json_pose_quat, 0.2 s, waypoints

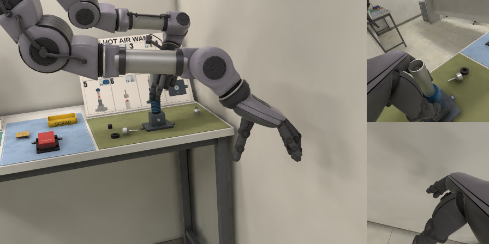R 601 -164 113, 0 0 -100, 100 0 0, 96, tips 15 -12 123, 26 105 124, 5 106 125, -16 106 122, -40 102 103. L 367 424 117, -34 3 -94, 1 100 3, 42, tips 16 -18 124, 23 -74 125, 5 -75 125, -12 -42 56, -28 -40 51. Base. Camera 412 -1050 477, 3 95 -30, 100 -5 -7
{"right": {"position": [0.601, -0.164, 0.113], "rotation": [0.000, 0.707, 0.707, 0.000], "gripper": 0.096, "thumb": [0.015, -0.012, 0.123], "index": [0.026, 0.105, 0.124], "middle": [0.005, 0.106, 0.125], "ring": [-0.016, 0.106, 0.122], "little": [-0.040, 0.102, 0.103]}, "left": {"position": [0.367, 0.424, 0.117], "rotation": [0.172, -0.005, -0.985, -0.014], "gripper": 0.042, "thumb": [0.016, -0.018, 0.124], "index": [0.023, -0.074, 0.125], "middle": [0.005, -0.075, 0.125], "ring": [-0.012, -0.042, 0.056], "little": [-0.028, -0.040, 0.051]}, "base": [0.000, 0.000, 0.000]}

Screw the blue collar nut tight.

{"left": {"position": [0.366, 0.424, 0.117], "rotation": [0.172, 0.082, -0.982, 0.001], "gripper": 0.043, "thumb": [0.015, -0.017, 0.124], "index": [0.023, -0.076, 0.125], "middle": [0.005, -0.076, 0.125], "ring": [-0.012, -0.041, 0.062], "little": [-0.027, -0.038, 0.057]}}
